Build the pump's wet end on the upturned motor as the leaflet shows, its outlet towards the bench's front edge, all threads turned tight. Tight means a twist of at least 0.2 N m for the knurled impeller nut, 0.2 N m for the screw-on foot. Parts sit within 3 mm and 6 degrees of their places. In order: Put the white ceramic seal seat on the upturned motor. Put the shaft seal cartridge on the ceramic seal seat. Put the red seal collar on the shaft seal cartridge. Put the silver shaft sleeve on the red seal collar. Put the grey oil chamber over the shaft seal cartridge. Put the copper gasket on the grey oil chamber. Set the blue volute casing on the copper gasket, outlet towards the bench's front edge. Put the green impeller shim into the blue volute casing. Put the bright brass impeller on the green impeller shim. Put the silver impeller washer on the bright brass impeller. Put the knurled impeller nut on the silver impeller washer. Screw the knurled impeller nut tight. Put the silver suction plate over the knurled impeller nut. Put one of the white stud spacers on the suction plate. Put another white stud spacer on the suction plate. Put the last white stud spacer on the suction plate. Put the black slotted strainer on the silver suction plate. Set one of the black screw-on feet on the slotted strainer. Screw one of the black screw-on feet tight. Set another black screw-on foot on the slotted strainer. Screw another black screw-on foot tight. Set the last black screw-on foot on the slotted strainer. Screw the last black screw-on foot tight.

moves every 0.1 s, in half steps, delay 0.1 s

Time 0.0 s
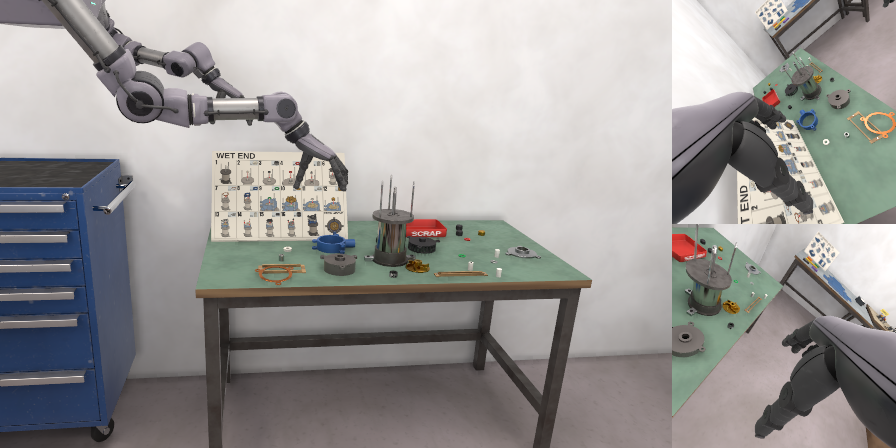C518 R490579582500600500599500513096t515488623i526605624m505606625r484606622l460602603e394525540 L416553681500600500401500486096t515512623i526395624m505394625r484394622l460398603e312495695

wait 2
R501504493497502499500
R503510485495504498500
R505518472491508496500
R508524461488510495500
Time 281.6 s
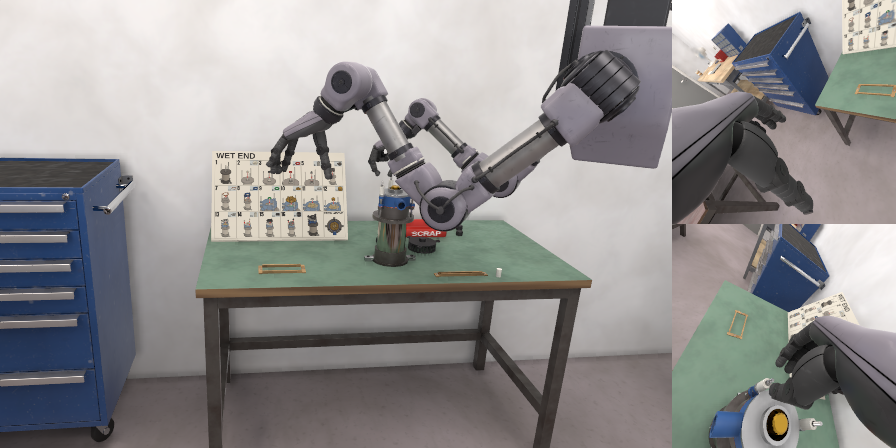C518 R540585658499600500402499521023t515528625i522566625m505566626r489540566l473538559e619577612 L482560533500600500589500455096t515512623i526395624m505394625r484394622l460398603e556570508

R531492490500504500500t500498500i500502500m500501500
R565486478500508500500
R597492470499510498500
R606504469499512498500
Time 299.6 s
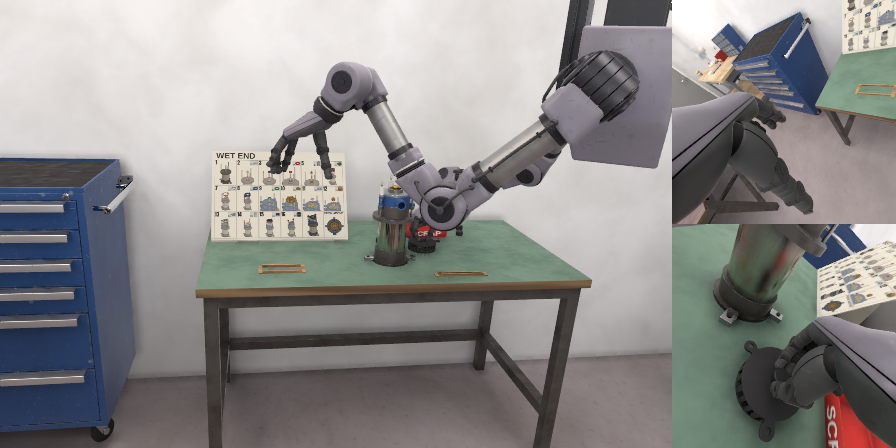C518 R584652698500600500400500498016t515531624i522562625m505562624r488541558l473538553e649573639 L482560533500600500589500455096t515512623i526395624m505394625r484394622l460398603e556570508

R500466500
R498446501r500501499l500501499
R496424502500502500500
R493404504500506500500
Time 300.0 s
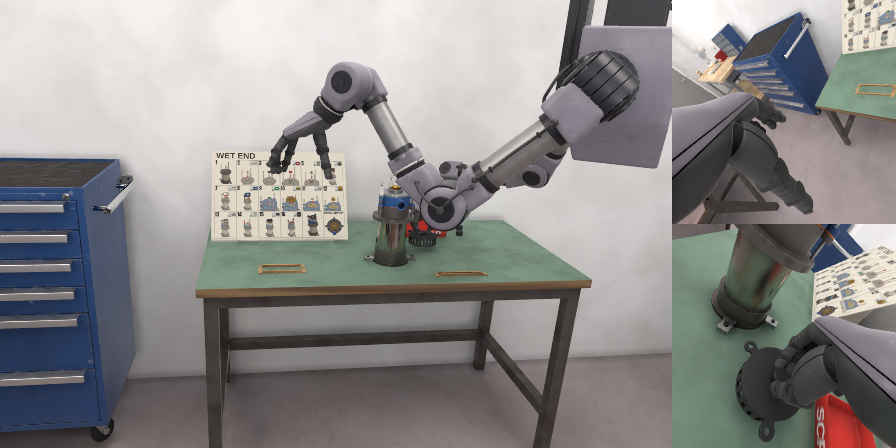C518 R584644698500600500400500498016t515531624i522562625m505562624r488542556l473539552e653574639 L482560533500600500589500455096t515512623i526395624m505394625r484394622l460398603e556570508

R489388506500512500500r500501500l500501499
R486386508498514501500
R484384509498516501500
R481384508500518500500
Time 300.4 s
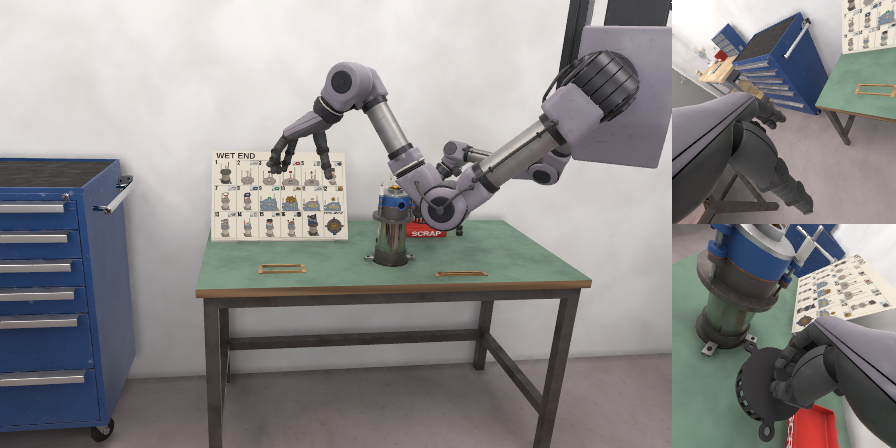C518 R581622699500600500400500506016t515531624i522562625m505562624r488543556l472540551e662572642 L482560533500600500589500455096t515512623i526395624m505394625r484394622l460398603e556570508

R482384505500520500500
R479382503500522500500
R476386497498524501500
R471386489498526501500
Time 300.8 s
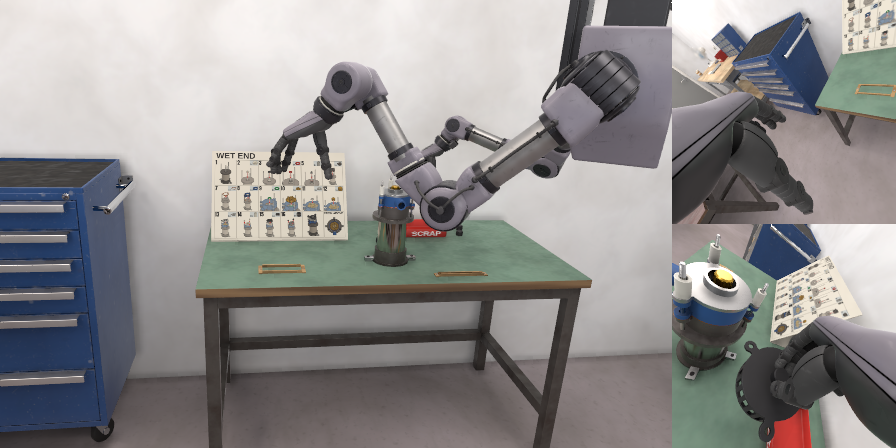C518 R577598700500600501402499521016t515531624i522562625m505562624r488543556l472540551e663568646 L482560533500600500589500455096t515512623i526395624m505394625r484394622l460398603e556570508

R467396473499528498500
R458408457499528498500
R447428436500526500500
R437456418500522500500
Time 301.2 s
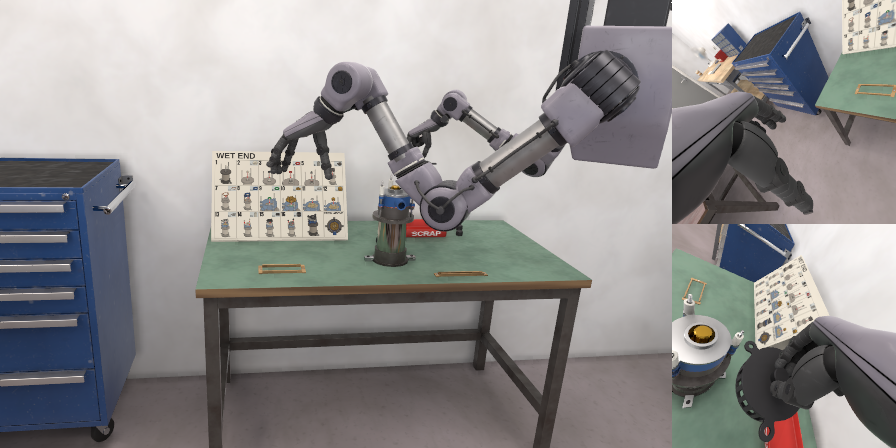C518 R570577694500600500408499540016t515531624i522562625m505562624r488543556l472540551e654567646 L482560533500600500589500455096t515512623i526395624m505394625r484394622l460398603e556570508

R434484408499516498500
R429506404499512498500
R437518414500510500500
R448524426500508500500
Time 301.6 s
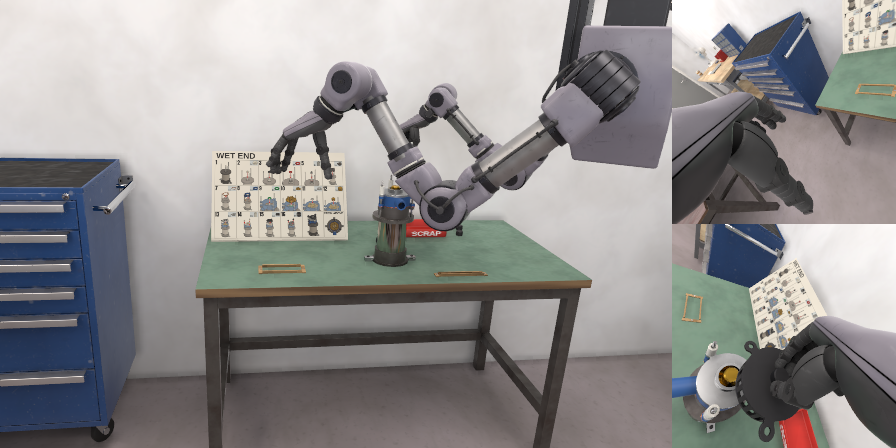C518 R555575674499600500414499551016t515531624i522562625m505562624r488543556l472540551e629577625 L482560533500600500589500455096t515512623i526395624m505394625r484394622l460398603e556570508

R468518454
R484510479499502498500
hold
hold
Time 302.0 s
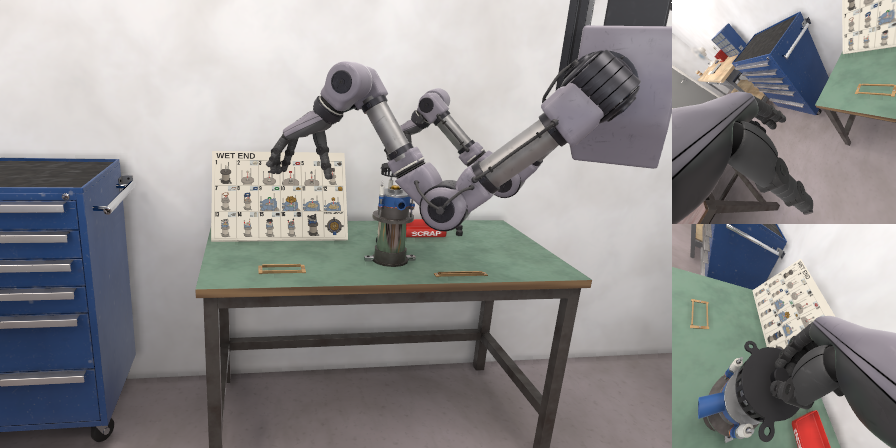C518 R551578667500600500415500553016t515531624i522562625m505562624r488543556l472540551e623578617 L482560533500600500589500455096t515512623i526395624m505394625r484394622l460398603e556570508

hold
R500524500501498502500
R500546500502496504500
R504554498
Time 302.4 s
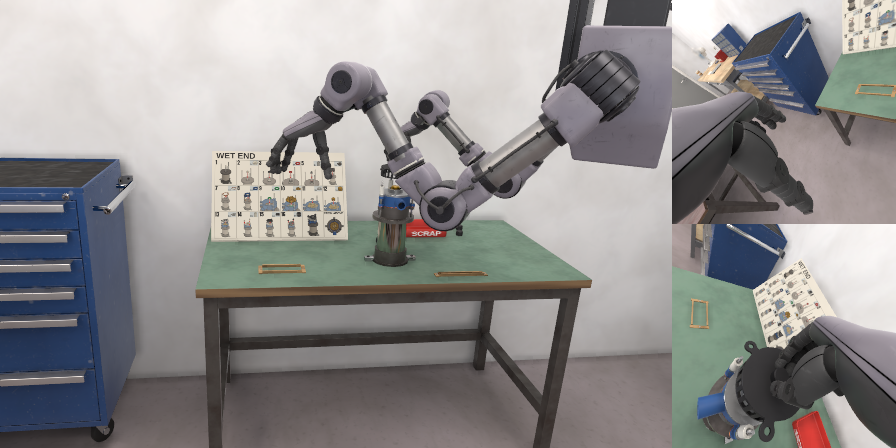C518 R551581668499600500415499553016t515531624i522562625m505562624r488543556l472540551e624578616 L482560533500600500589500455096t515512623i526395624m505394625r484394622l460398603e556570508

R502540499
R498530501
R498524501
R500524500
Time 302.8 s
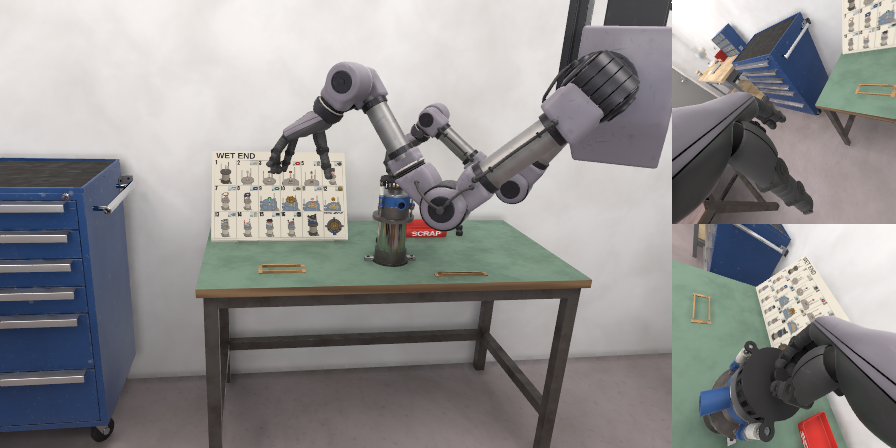C518 R551588667498600501415498552016t515531624i522562625m505562624r488543556l472540551e628582614 L482560533500600500589500455096t515512623i526395624m505394625r484394622l460398603e556570508

R502524499
R500514500
R500504500
hold
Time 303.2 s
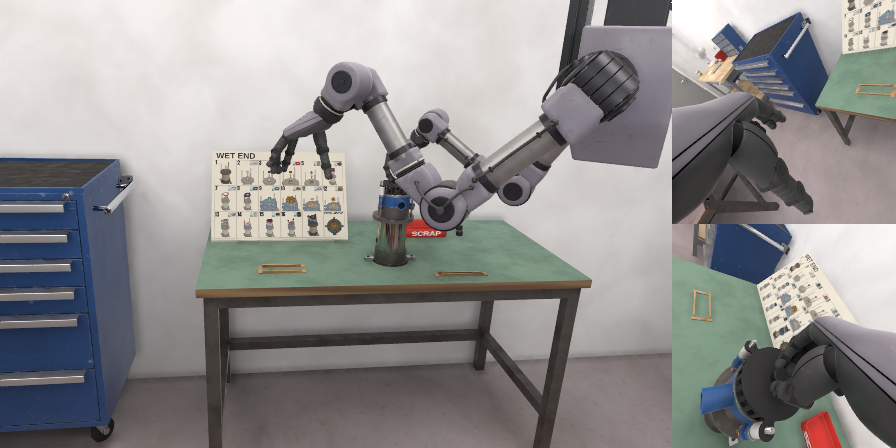C518 R551592667498600501415498552016t515531624i522562625m505562624r488543556l472540551e630583613 L482560533500600500589500455096t515512623i526395624m505394625r484394622l460398603e556570508

hold
Rt501512497i499493498m500495498
Rt500499500i500499500m500499500
Ri500501500m500501500
hold
Rt500500499i500501500m500501500
Rt500499500i500501500m500501500
Rt500495500i501505500m500505500
Rt500494501i501507500m500507500r500498504l500499504
Rt500494500m500505500r500497506
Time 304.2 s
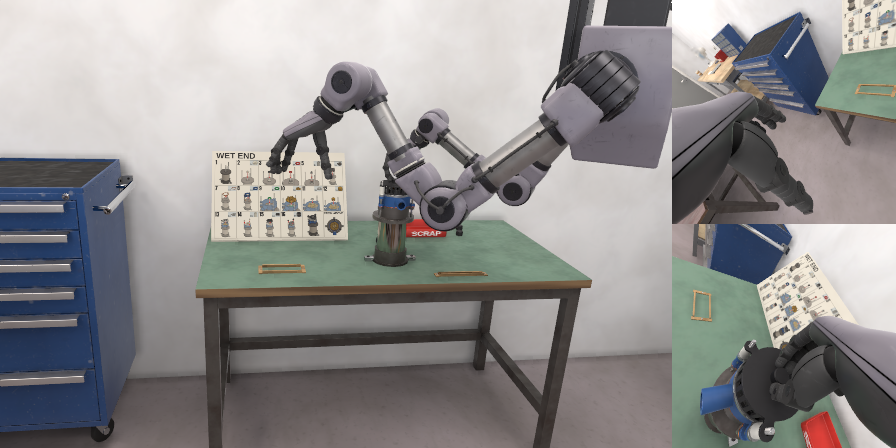C518 R551592667498600501415498552024t515527624i522566626m505566625r488543556l472540551e630583613 L482560533500600500589500455096t515512623i526395624m505394625r484394622l460398603e556570508

Rt500494501i500502500r500497507l500499504
R500496500r500499506l500499504
R500482500l500499504
R500470500t500499500
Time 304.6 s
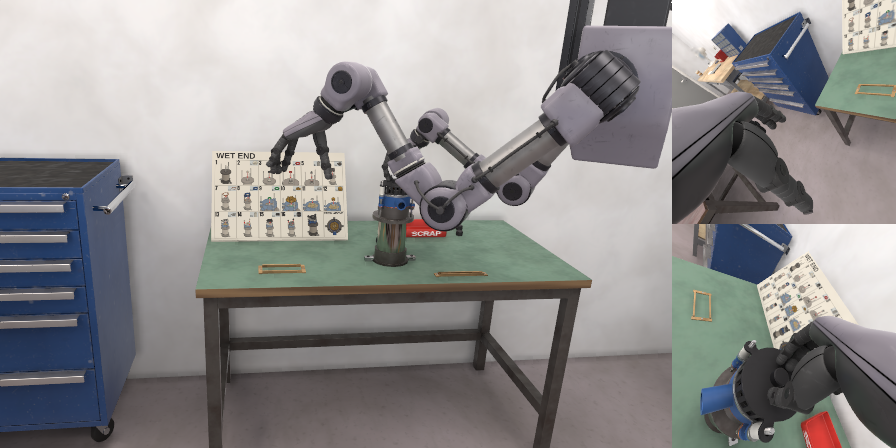C518 R551591667498600500415498552034t515521625i523570626m505570625r489540565l473538557e630582613 L482560533500600500589500455096t515512623i526395624m505394625r484394622l460398603e556570508

R500462500499500498500t500502500r500500501l500499502
R500468500t500503500
Rl500500501
R500496500501500497500
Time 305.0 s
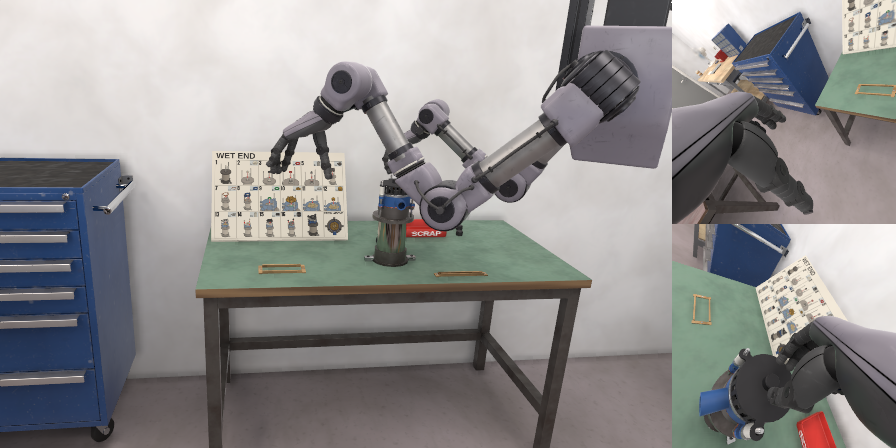C518 R551585667499600500415499552032t515523625i523570626m505570625r489540566l473537559e627581615 L482560533500600500589500455096t515512623i526395624m505394625r484394622l460398603e556570508

hold
R497500499500500500500
B499497504
R500500500 B496489514
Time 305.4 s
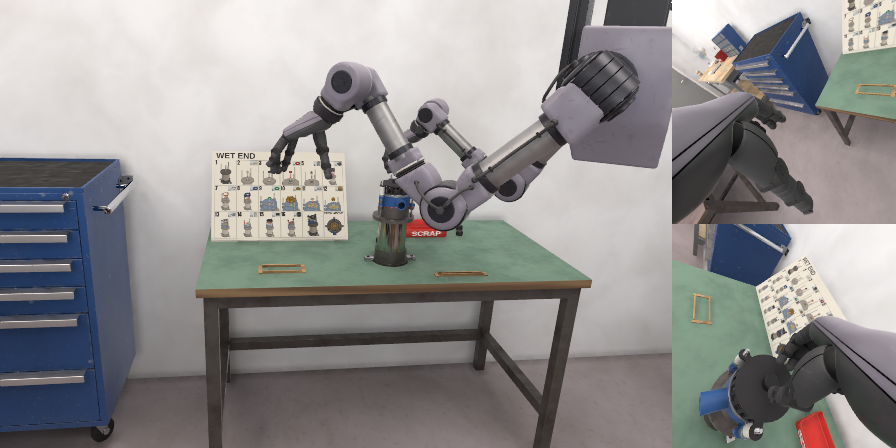C518 R551585667500600500415500552031t515524625i523570626m505570625r489540566l473538560e626580615 L482560533500600500589500455096t515512623i526395624m505394625r484394622l460398603e556570508

B493476528
B490463544
B488453556
B486444567
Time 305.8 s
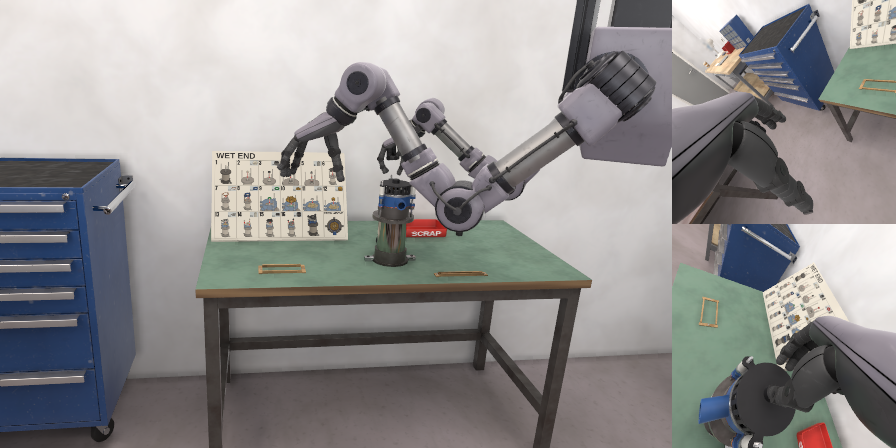C518 R546585666500600500410500544031t515524625i523570626m505570625r489540566l473538560e626580620 L490560526500600500593500463096t515512623i526395624m505394625r484394622l460398603e564570508

B485440573
B485437576
B485436578
B486438575
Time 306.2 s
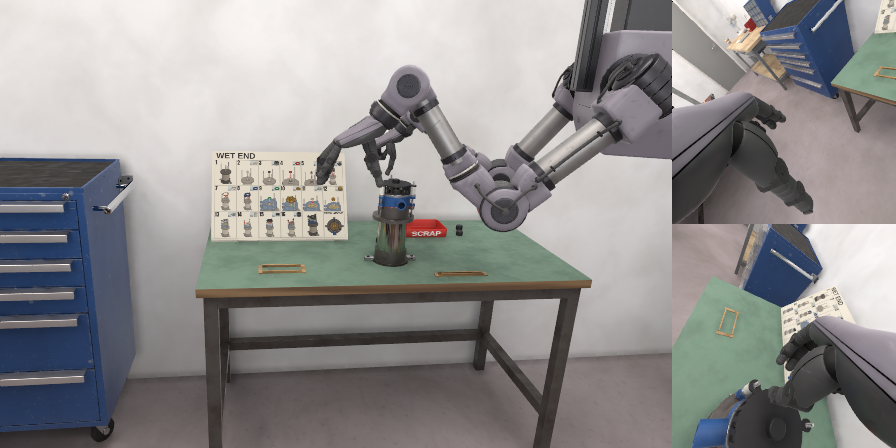C518 R536585662500600500403500524031t515524625i523570626m505570625r489540566l473538560e624580633 L510560514500600500599500483096t515512623i526395624m505394625r484394622l460398603e586570511

B487445567
B488453557
B490463545
B493475530
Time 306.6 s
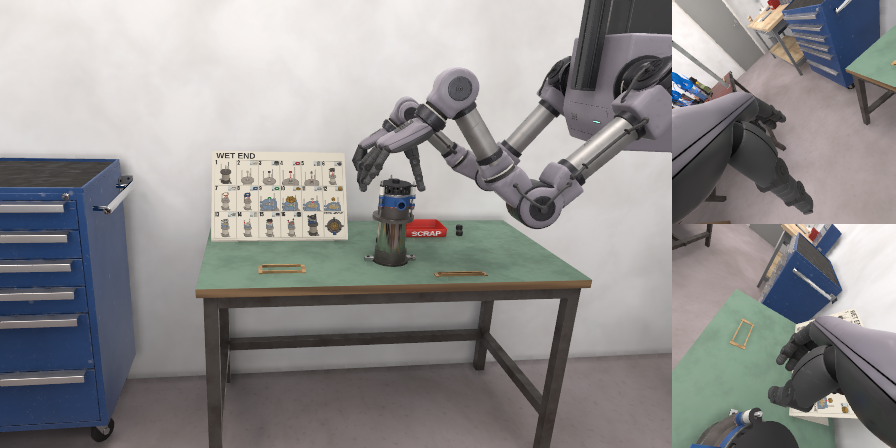C518 R528585658500600500400500506031t515524625i523570626m505570625r489540566l473538560e619580645 L530560507500600500600500502096t515512623i526395624m505394625r484394622l460398603e605570518

B497489514
hold
hold
hold
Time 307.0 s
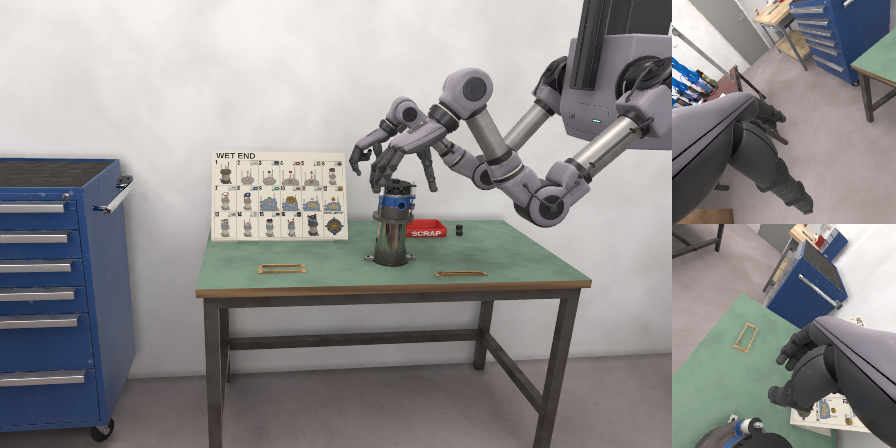C518 R526585656500600500400500502031t515524625i523570626m505570625r489540566l473538560e617580649 L534560506500600500600500505096t515512623i526395624m505394625r484394622l460398603e610570521

hold
hold
hold
R492502515500498500500t500497500i500502500m500503501
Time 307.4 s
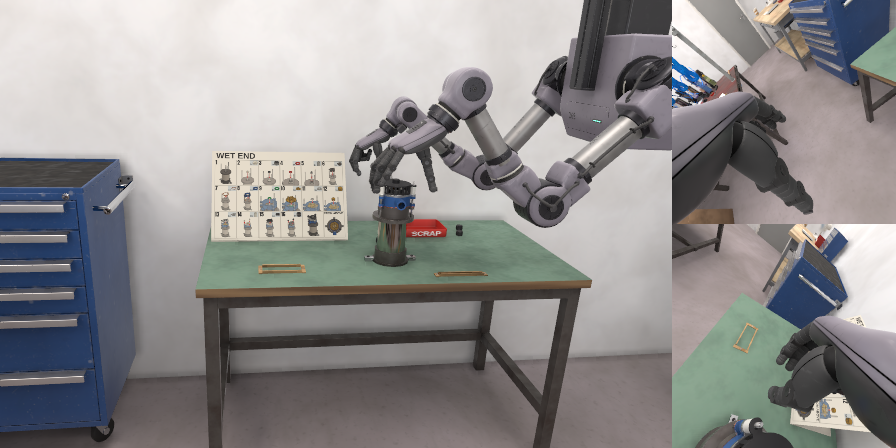C518 R526585657500600500400500502031t515524625i523570626m505570625r489540566l473538560e617580649 L534560506500600500600500505096t515512623i526395624m505394625r484394622l460398603e610570521

R485508535
R478522564500494500500i500502500m500502500
R479538582500492500500
R489552597500490500500
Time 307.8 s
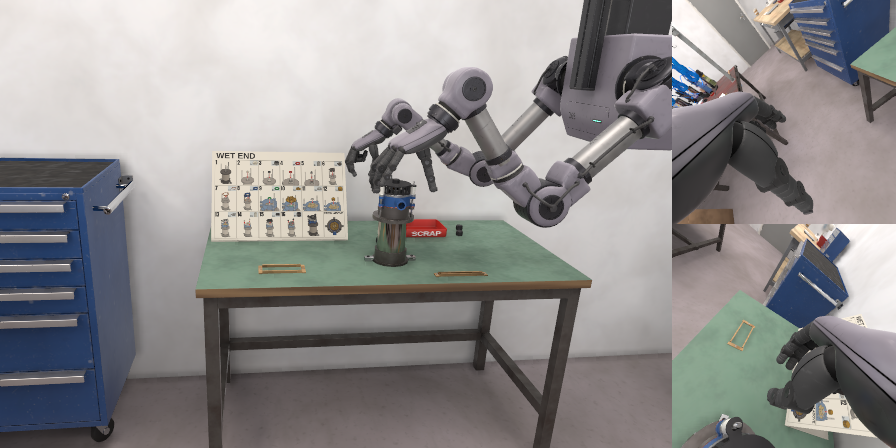C518 R523588665500600500400500499036t515521625i523572626m505572625r489540566l473538560e617579656 L534560506500600500600500505096t515512623i526395624m505394625r484394622l460398603e610570521

R501560598500488500500
R517568593499488503500
R530574588499488503500
R542576577501490502500
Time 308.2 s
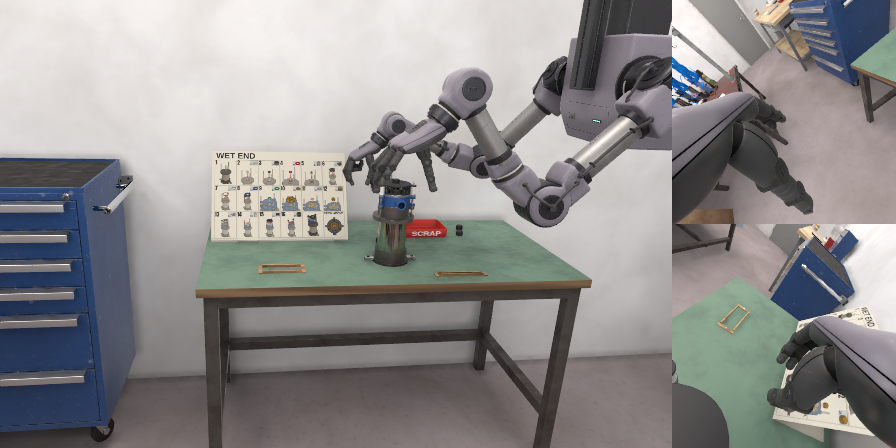C518 R524601685500600500400500491036t515521625i523572626m505572625r489540566l473538560e623576674 L534560506500600500600500505096t515512623i526395624m505394625r484394622l460398603e610570521

R548578572500492500500
R553582567500494500500
R553582564
R554586557
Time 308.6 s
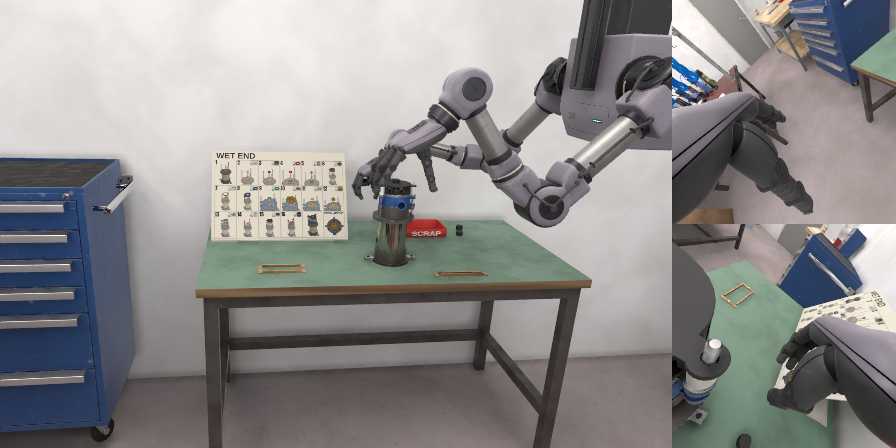C518 R533617699500600500401500486036t515521625i523572626m505572625r489540566l473538560e635575686 L534560506500600500600500505096t515512623i526395624m505394625r484394622l460398603e610570521

R554586553
R553592551
R549592548
R537582534
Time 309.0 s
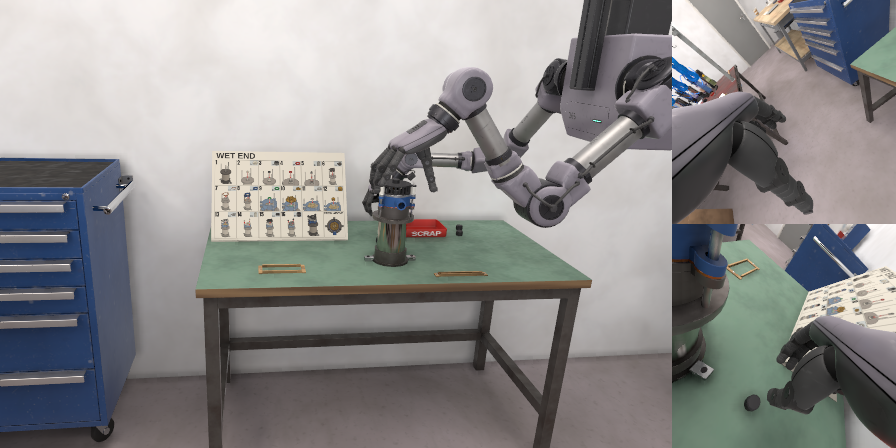C518 R544635711500600500401500486036t515521625i523572626m505572625r489540566l473538560e644574692 L534560506500600500600500505096t515512623i526395624m505394625r484394622l460398603e610570521

R523564522
R510538510
hold
hold
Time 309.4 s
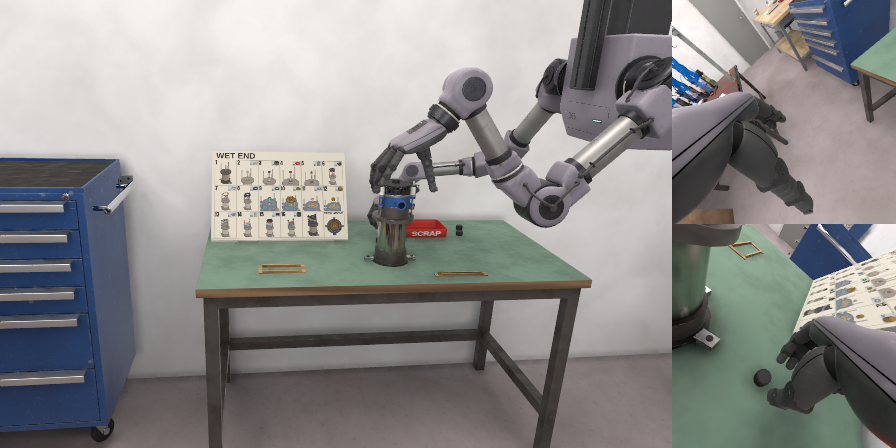C518 R549647715500600500401500486036t515521625i523572626m505572625r489540566l473538560e644575690 L534560506500600500600500505096t515512623i526395624m505394625r484394622l460398603e610570521

R500498500500502500500
hold
hold
R500500500
hold
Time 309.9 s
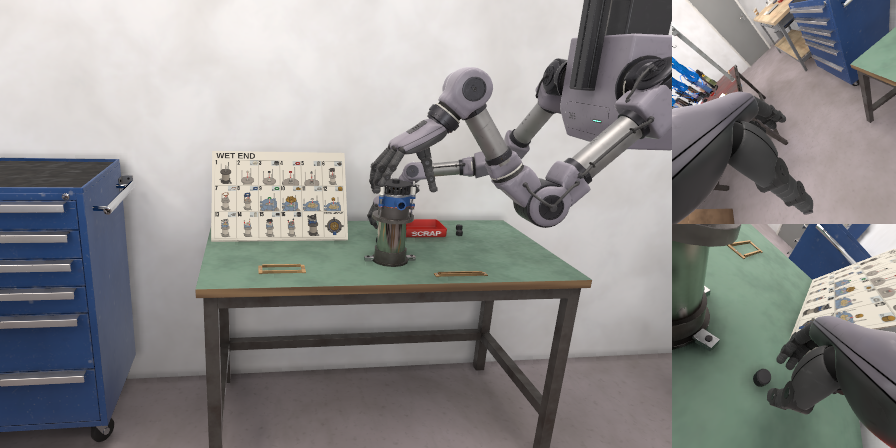C518 R549646715500600500401500487036t515521625i523572626m505572625r489540566l473538560e644576690 L534560506500600500600500505096t515512623i526395624m505394625r484394622l460398603e610570521

R497512495
R489532488
R486546483
R488546486
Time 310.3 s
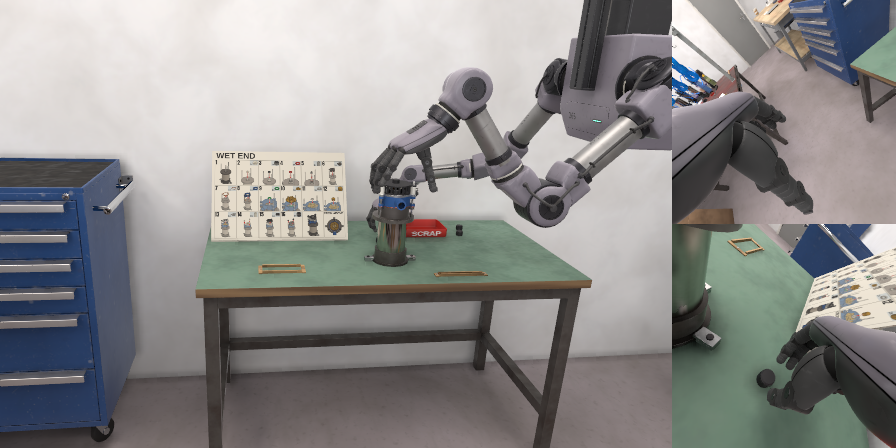C518 R547652713500600500401500486036t515521625i523572626m505572625r489540566l473538560e640577687 L534560506500600500600500505096t515512623i526395624m505394625r484394622l460398603e610570521

R494540494
R499530498
R502522499
R500510500
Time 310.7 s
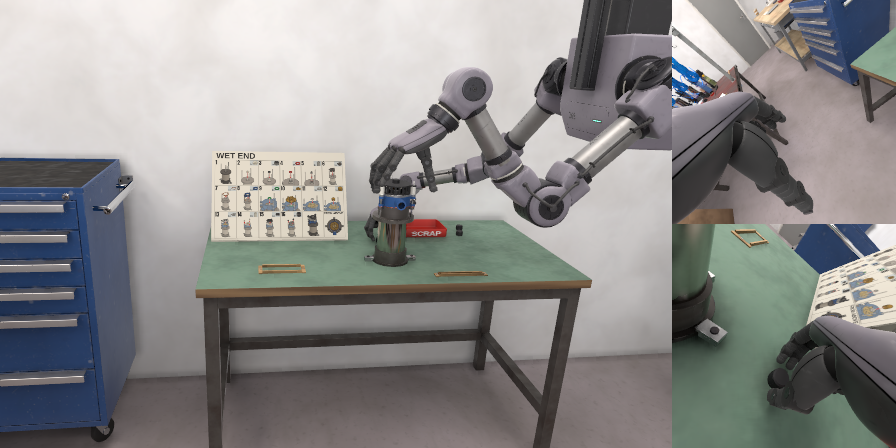C518 R546658712500600500401500486036t515521625i523572626m505572625r489540566l473538560e636577683 L534560506500600500600500505096t515512623i526395624m505394625r484394622l460398603e610570521

hold
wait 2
Rt500503500i500497500m500499500
Rt500506500i499494500m500495500
Rt500506500
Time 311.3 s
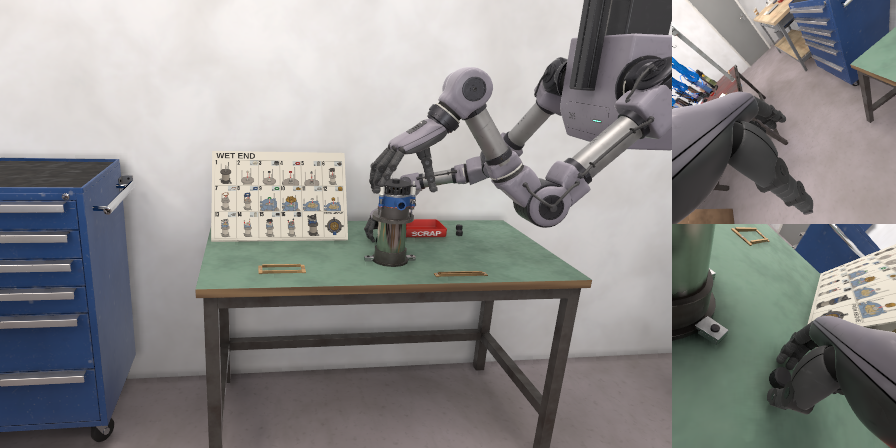C518 R546659712500600500401500487036t515521625i523572626m505572625r489540566l473538560e635577683 L534560506500600500600500505096t515512623i526395624m505394625r484394622l460398603e610570521

Rt500506500i499494500m500495500
Rt500505500i499494500m500495500
Rt500505500i499494500m500495500
Rt500500499i500499500m500495500
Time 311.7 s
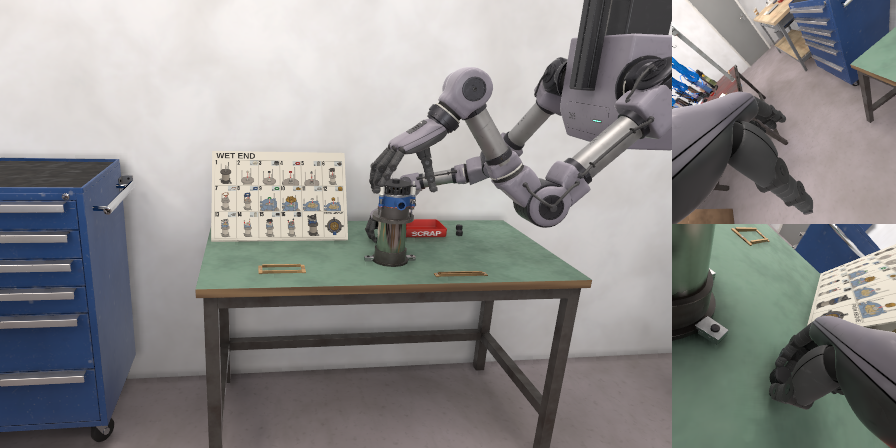C518 R546659712500600500401500487022t515528625i522564626m505566625r489540566l473538560e635577683 L534560506500600500600500505096t515512623i526395624m505394625r484394622l460398603e610570521

Rt501507498i500496498m500498499
Rt502518494i499491497m500494497r500501498l500500498
Rt503528490i499486495m500490495r500500497
Rt503529489i499485495m500488494l500500497
